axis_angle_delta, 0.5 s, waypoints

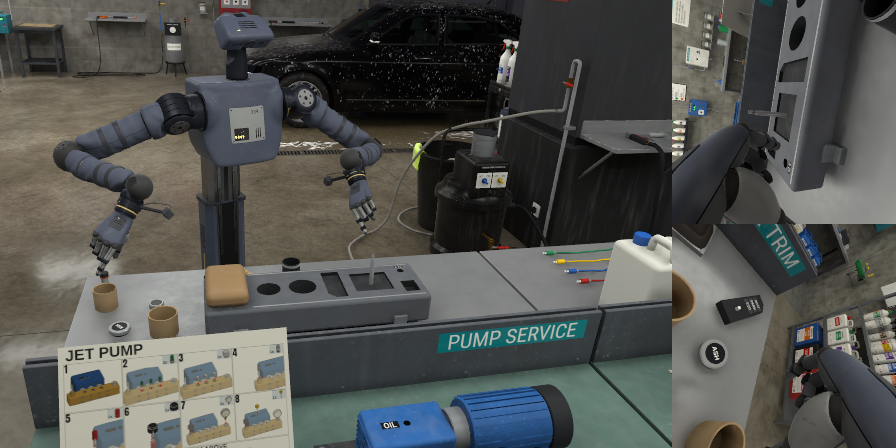R 325 -529 168, -25 -30 -92, 77 -64 0, 59, tips 15 -3 125, 15 97 125, 6 43 75, -10 40 66, -22 39 59. L 509 224 191, 43 35 -83, -64 77 0, 72, tips 15 12 123, 15 -106 124, 6 -44 75, -10 -40 66, -21 -39 60. Base. Camera 1794 -837 914, -74 54 -40, 57 82 4

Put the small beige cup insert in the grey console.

right position: -4.3 -0.4 -6.5; rotation: -0.77 0.64 -0.08 10.2; gripper: 5.9; thumb: 0.0 0.0 0.0; index: 0.0 0.0 0.0; middle: 0.0 0.0 0.0; ring: 0.0 0.0 0.0; little: 0.0 0.0 0.0
left position: 0.0 0.0 0.0; gripper: 7.2; thumb: 0.0 0.0 0.0; index: 0.0 0.0 0.0; middle: 0.0 0.1 0.1; ring: 0.0 0.0 0.0; little: 0.0 0.0 0.1
base: 0.0 0.0 0.0
